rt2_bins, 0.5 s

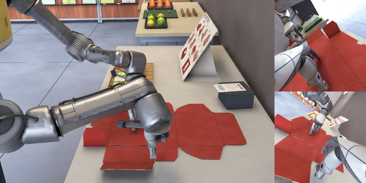R 652 -229 66, 0 10 -99, 15 98 10, 27, tips 15 21 122, 17 81 123, 7 47 81, -11 43 71. L 572 10 17, 1 -1 -100, -9 100 -1, 63, tips 10 5 134, 16 -102 136, 7 -47 79, -11 -43 70. Base. Camera 653 -1010 627, -6 90 -43, 100 5 -3

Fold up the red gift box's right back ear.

0 151 155 97 128 129 124 187 128 128 128 128 128 128 128 128 128 128 128 128 128 128 128 128 128 128 99 128 128 128 128 128 128 128 128 128 128 128 128 128 128 128
